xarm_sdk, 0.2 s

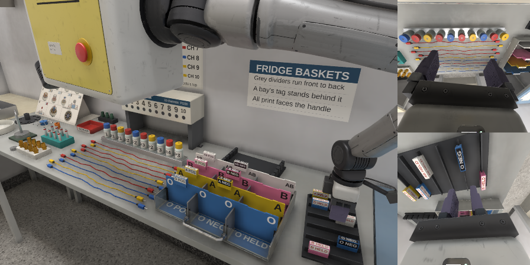R 301 -484 124, 0 0 -100, -98 -22 0, 27. L 393 369 310, 6 -6 -100, -6 -100 5, 94. Base. Camera -354 -528 609, 72 56 -41, 61 -79 -1
right.set_servo_cartesian([301.3, -484.1, 123.7, 179.9, 0.2, -77.6])
right.set_gripper_position(246)
left.set_servo_cartesian([393.1, 368.7, 310.1, 176.9, -3.5, -3.3])
left.set_gripper_position(850)
base.move(0.0, 0.0, 0.0)

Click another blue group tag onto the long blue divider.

right.set_servo_cartesian([306.4, -518.4, 96.8, 179.9, 0.1, -76.8])
left.set_servo_cartesian([393.1, 368.8, 310.0, 176.9, -3.4, -3.3])
base.move(0.0, 0.1, 0.0)
